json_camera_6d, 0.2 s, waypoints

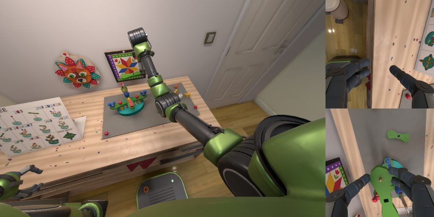R -133 -252 732, 0 60 80, 20 79 -59, 37, tips 0 -27 145, 12 25 147, -12 29 147. L -578 326 501, -6 38 92, -22 -91 36, 39, tips 0 29 146, 12 -27 146, -12 -27 146. Base. Camera 718, 0 -60 -80
{"right": {"position": [-0.133, -0.252, 0.732], "rotation": [0.981, -0.154, 0.121, 0.196, 0.785, -0.587], "gripper": 0.037, "thumb": [0.000, -0.027, 0.145], "index": [0.012, 0.025, 0.147], "middle": [-0.012, 0.029, 0.147]}, "left": {"position": [-0.578, 0.326, 0.501], "rotation": [-0.973, 0.186, -0.138, -0.224, -0.905, 0.360], "gripper": 0.039, "thumb": [0.000, 0.029, 0.146], "index": [0.012, -0.027, 0.146], "middle": [-0.012, -0.027, 0.146]}, "base": [0.000, 0.000, 0.000]}

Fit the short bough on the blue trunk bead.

{"right": {"position": [-0.183, -0.221, 0.686], "rotation": [0.941, -0.267, 0.207, 0.338, 0.748, -0.571], "gripper": 0.022, "thumb": [0.000, -0.010, 0.140], "index": [0.012, 0.011, 0.143], "middle": [-0.012, 0.014, 0.143]}, "left": {"position": [-0.579, 0.326, 0.501], "rotation": [-0.973, 0.186, -0.138, -0.224, -0.906, 0.360], "gripper": 0.039, "thumb": [0.000, 0.029, 0.145], "index": [0.012, -0.027, 0.146], "middle": [-0.012, -0.027, 0.146]}, "base": [0.000, 0.000, 0.001]}
